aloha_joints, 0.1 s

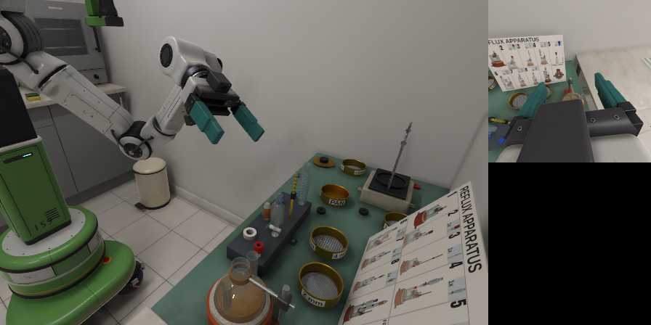R joints -47 37 26 109 -47 -81 1, 922 93 393, 84 -28 -46, -18 -95 24, 94. Torso joints 506. Base. Camera 1154 -251 553, -47 75 -47, 84 54 2
[-0.820, 0.643, 0.446, 1.895, -0.816, -1.411, 0.010, 1.00, 0.506, 0.000, 0.000, 0.000]

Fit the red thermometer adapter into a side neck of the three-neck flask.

[-0.696, 0.574, 0.262, 1.896, -0.697, -1.494, 0.075, 1.00, 0.506, 0.000, 0.000, 0.000]
